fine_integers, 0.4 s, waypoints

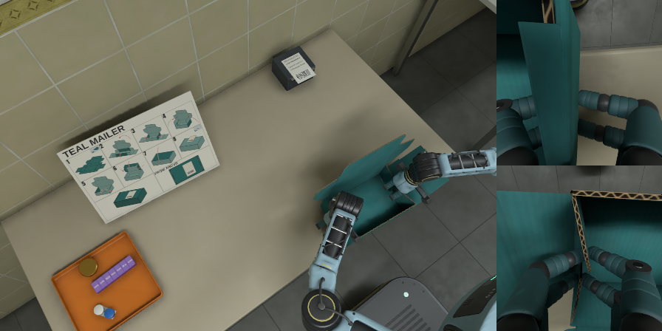R 463 -122 48, 12 0 -99, 5 100 0, 0, tips 18 3 125, 19 17 128, -19 7 125, -19 -7 125. L 486 112 11, 0 -1 -100, 9 100 0, 3, tips 19 4 104, 19 -15 108, -19 -16 108, -19 3 103. Base. Camera 344 538 1331, 33 -23 -92, -58 -81 -1
46337,-12228,4804,684,30178,6,0,1828,331,12488,1857,1679,12827,-1857,683,12486,-1857,-718,12546,48594,11157,1093,1403,31333,-78,323,1867,414,10440,1857,-1528,10760,-1857,-1586,10815,-1857,329,10288,0,0,0

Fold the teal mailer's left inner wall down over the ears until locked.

46362,-12180,4721,693,30196,-6,0,1848,1652,11542,1857,19,12167,-1857,-539,11828,-1857,550,11863,48633,11144,65,1398,31299,921,0,1866,157,10277,1857,-1311,10567,-1857,-1315,10524,-1857,70,10421,0,9,3
